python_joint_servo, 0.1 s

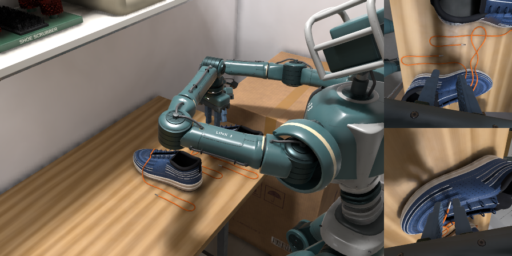R joints 80 7 -77 39 104 -102 -60, 532 -45 92, -44 31 -84, -90 -14 41, 17. L joints 99 33 -87 103 99 -96 -23, 437 109 197, 1 0 -100, 100 -5 1, 30. Torso joints 371. Base. Camera -278 889 919, 59 -56 -57, -70 -71 -3
right.servo_j([1.390, 0.124, -1.338, 0.687, 1.823, -1.779, -1.041])
right.gripper.move(0.017)
left.servo_j([1.727, 0.584, -1.513, 1.797, 1.725, -1.676, -0.397])
left.gripper.move(0.030)
torso.move(0.371)
base.move(0.000, 0.000, 0.000)

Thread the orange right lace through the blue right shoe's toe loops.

right.servo_j([1.378, 0.136, -1.337, 0.719, 1.821, -1.768, -1.025])
